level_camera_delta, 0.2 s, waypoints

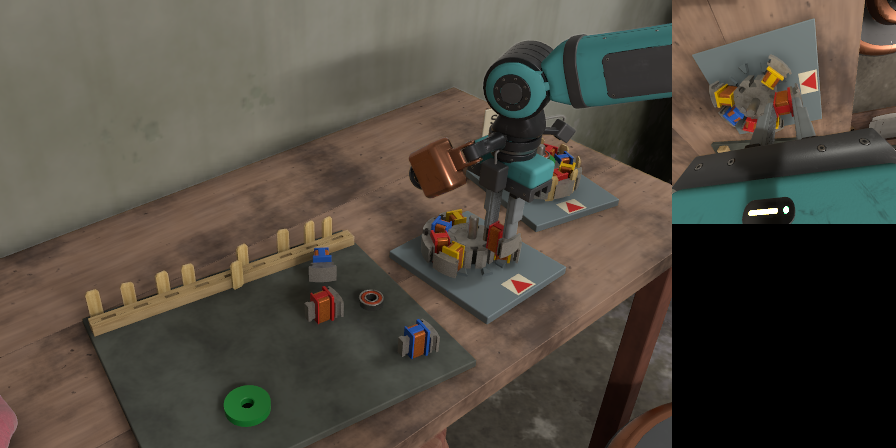R 241 612 879, 0 100 0, 63 0 -77, 24. Camera 710, 0 57 82, 100 0 0

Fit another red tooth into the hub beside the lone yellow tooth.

R500506501500500500476
